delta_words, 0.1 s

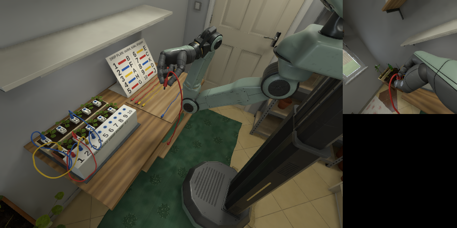R 12 329 477, -19 43 -88, -98 -4 20, 0, tips 20 43 148, 22 70 150, 8 54 76, -13 52 67. Base. Camera 1613, 6 72 69, 100 -9 0

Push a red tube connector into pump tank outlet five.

R right 1 down 49 near 10 ccw 2 tipright 4 close 1t502512496i501489496m500500500r500500500 B500500500
